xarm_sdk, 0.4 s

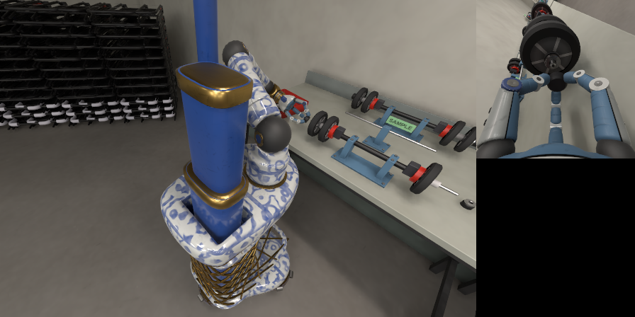R 439 84 879, 7 -96 -28, -12 27 -96, 26, tips 0 -18 145, 20 12 145, -18 11 145. Base. Camera -374 -279 1357, 53 51 -68, 73 -68 5
arm.set_servo_cartesian([438.6, 84.2, 878.6, -106.2, -5.8, -174.3])
arm.set_gripper_position(153)
arm.move_thumb(0.0, -18.4, 144.5)
arm.move_index(19.7, 11.5, 145.2)
arm.move_middle(-18.0, 11.4, 145.1)
base.move(0.0, 0.0, 0.0)

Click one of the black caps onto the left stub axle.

arm.set_servo_cartesian([428.3, 76.8, 885.2, -94.9, -0.7, -181.4])
arm.set_gripper_position(224)
arm.move_thumb(0.0, 19.5, 115.7)
arm.move_index(-27.2, -13.6, 95.3)
arm.move_middle(27.5, -15.8, 96.7)
base.move(0.0, 0.1, 0.0)
